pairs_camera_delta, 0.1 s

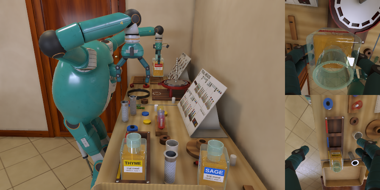R -39 -69 845, 0 94 33, 100 0 -3, 102, tips 0 -60 145, 12 59 147, -12 59 147. L 126 -269 1604, 1 94 34, 1 34 -94, 82, tips 0 50 146, 12 -48 147, -12 -48 147. Base. Camera 544, 0 -94 -34

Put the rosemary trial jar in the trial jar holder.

R: position x=-1 y=+1 z=+0 grip=+1 index index_x=+0 index_y=+0 index_z=+0 middle middle_x=+0 middle_y=+0 middle_z=+0 | L: position x=-22 y=+9 z=-50 rotation rx=-0.2 ry=+0.6 rz=+0.6 grip=-15 thumb thumb_x=+0 thumb_y=-35 thumb_z=-6 index index_x=+0 index_y=+31 index_z=-4 middle middle_x=+0 middle_y=+30 middle_z=-4 | base forward=+0 left=+0 turn_left=+0.0
